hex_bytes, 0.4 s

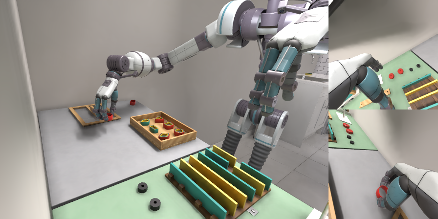R -239 327 780, -1 100 1, -36 0 -93, 37, tips 21 29 153, 33 86 154, 9 87 154. L 228 83 344, 0 100 0, 78 0 63, 119, tips 22 14 152, 30 -130 154, 6 -130 154. Base. Camera 416, 2 34 94, 100 -7 0

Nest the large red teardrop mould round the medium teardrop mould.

9996428047F47F0453D00800800800800800800800800800800800800800800800000800800800800800800800800800800800800
